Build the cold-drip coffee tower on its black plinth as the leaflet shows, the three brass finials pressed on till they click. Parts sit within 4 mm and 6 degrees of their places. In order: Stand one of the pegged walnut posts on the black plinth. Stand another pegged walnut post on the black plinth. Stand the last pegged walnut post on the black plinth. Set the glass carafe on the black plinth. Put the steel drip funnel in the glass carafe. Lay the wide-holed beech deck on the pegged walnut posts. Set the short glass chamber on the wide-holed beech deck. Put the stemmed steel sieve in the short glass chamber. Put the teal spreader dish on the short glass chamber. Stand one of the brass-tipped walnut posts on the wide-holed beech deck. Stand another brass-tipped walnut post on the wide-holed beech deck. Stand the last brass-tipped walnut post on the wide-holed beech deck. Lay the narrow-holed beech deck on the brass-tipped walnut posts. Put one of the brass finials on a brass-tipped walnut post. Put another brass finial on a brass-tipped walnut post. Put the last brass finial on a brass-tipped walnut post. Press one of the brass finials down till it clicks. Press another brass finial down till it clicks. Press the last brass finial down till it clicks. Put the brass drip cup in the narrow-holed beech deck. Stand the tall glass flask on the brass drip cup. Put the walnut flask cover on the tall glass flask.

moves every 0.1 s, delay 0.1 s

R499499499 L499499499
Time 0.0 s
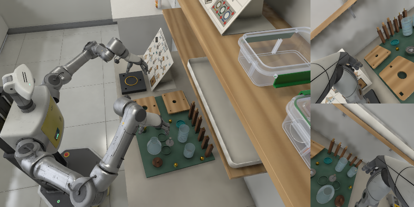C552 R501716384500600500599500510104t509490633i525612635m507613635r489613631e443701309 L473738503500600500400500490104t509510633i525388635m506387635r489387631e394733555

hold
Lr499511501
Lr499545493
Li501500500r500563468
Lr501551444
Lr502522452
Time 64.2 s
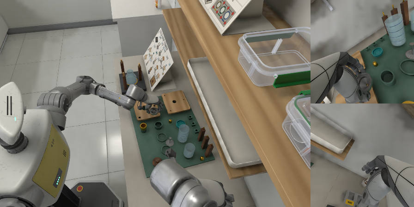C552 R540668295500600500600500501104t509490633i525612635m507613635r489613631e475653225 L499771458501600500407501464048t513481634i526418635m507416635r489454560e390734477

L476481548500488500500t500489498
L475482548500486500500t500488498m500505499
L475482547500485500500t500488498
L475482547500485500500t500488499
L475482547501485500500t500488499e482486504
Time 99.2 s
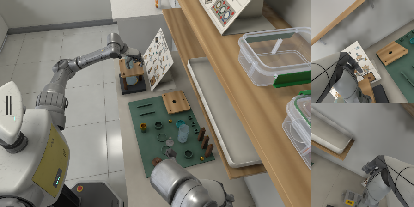C552 R540668294500600500600500501104t509490633i525612635m507613635r489613631e475653225 L473734511500600501405500469041t512490634i516411635m506453580r489457571e369716483

L517515464499521499500t501491500i500505500
L516514465499520499500t501493500i500505500
L516513465499520499500t499501500i500504499m500500499
L516513466499520499500i500501500m501500500
L516513467499520499500t500501500i500501500
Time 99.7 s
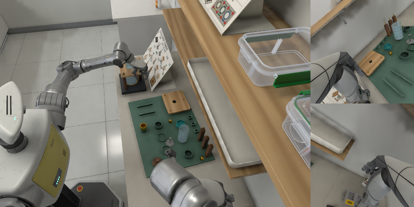C552 R540668294500600500600500501104t509490633i525612635m507613635r489613631e475653225 L482742493500600499400500505024t514478634i516422635m506453580r489457571e375718483

L515513468499521498500i500499500m500500501
L515513467499521498500t500493499i500506499m500500499r500500499
L515512467499520499500t500499500i500501500m499500500r500500501
L515511468499520499500i500499500r500500501
L515512468499520499500t500496500i500503500m500500499r500500499
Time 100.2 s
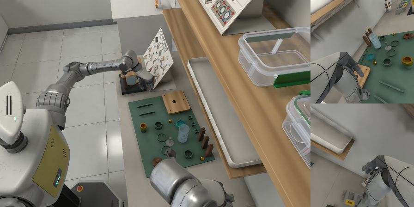C552 R540668295500600500600500501104t509490633i525612635m507613635r489613631e475653225 L491750476501600498409502541021t514476633i517425635m507453580r489457571e384719483

L516512467500520499500t500500501i499500500m500500501r499500500
L516511466500520499500t500498500i500501500m500500501r499500500
L516511465499520499500t500501500i500498500r500500501
L517512465499520499500
L517512463499520499500
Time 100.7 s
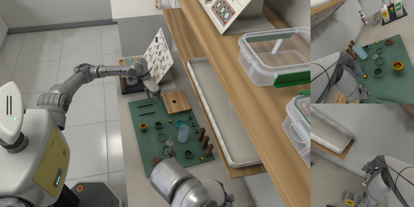C552 R540668294500600500600500501104t509490633i525612635m507613635r489613631e475653225 L500756459501600497429503571021t514476634i517424635m507453580r489457571e398722483

L518512462499520499500
L519513460500520499500
L521514457500519499500
L522515454500519499500
L523516452499517499500
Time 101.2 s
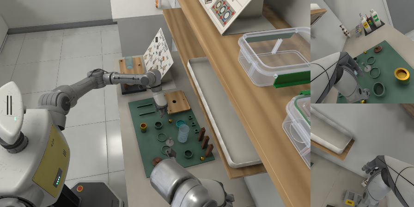C552 R540668295500600500600500501104t509490633i525612635m507613635r489613631e475653225 L512765437501600496462504593022t514476634i517423635m507453581r489457572e422729474

L523517451499515499500
L522517453500511499500
L520515457500508499500
L515512466
L511508476500502499500
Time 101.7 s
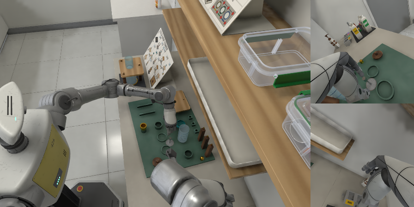C552 R540668294500600500600500501104t509490633i525612635m507613635r489613631e475653225 L524773416500600495483505598022t514476634i517423635m507453581r489457572e438734463

L505503488
L501500496
hold
hold
hold
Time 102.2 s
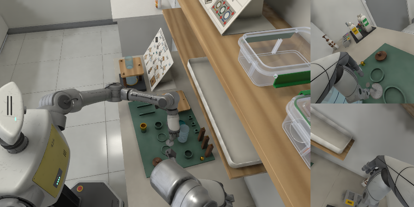C552 R540668294500600500600500501104t509490633i525612635m507613635r489613631e475653225 L527776409501600495485505599022t514476634i517423635m507453581r489457572e442736459

hold
L499505500t501497500i500502500
L499512500500499500500t501493500i500505500
L499515500t502491500i500508500
L499513500t500496500i499504500
L499507500t500497500i499504500
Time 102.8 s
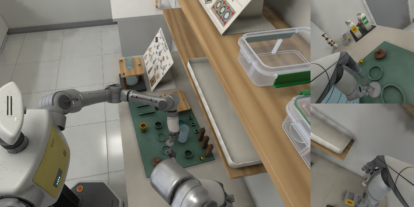C552 R540668294500600500600500501104t509490633i525612635m507613635r489613631e475653225 L527781409501600495484505599011t515469634i517429635m507453580r489457572e442737458

Lt500501500i500501500
Lt500496499i501505499m500500498r500500498
Lt500499500i500502500m500500499r500500499
L499499500t500499500i500501500
Lt500495499i500505499m500500499r500500499
Lt500500501i500501500m500500501r500500501
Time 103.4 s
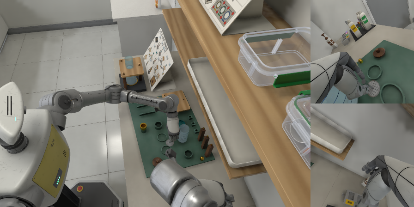C552 R540668294500600500600500501104t509490633i525612635m507613635r489613631e475653225 L527782410501600495484505599008t516467634i517432635m507453579r489457570e441738458

L499499501t500498500i500502500m500500501r500500501
Lt500495499i501505499m500500498r500500498
L499499500t500501500i500499500m500500501r500500501
Li499497501r500500501
Lt499503501i499496501
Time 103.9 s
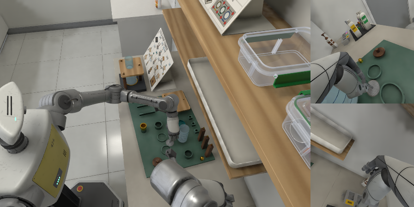C552 R540668294500600500600500501104t509490633i525612635m507613635r489613631e475653225 L527782410501600495484505599003t516464634i517436635m507453579r489457570e441738458

Li500498500
Lt500497500i500503500
Lt501494500i500505500
Lt501494500
Lt501497500i501506500
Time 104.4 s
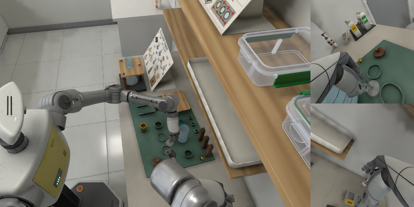C552 R540668294500600500600500501104t509490633i525612635m507613635r489613631e475653225 L527782410501600495484505599002t516463635i517435636m507453581r489457571e441738458

Lt500497499i501505499m500500499
Lt501492497i502508497m500500497r500500498
Lt501488495i502511495m500500496r500500497
Lt501488496r500500497
L499495499t501488496i501511496m500500497r500500497
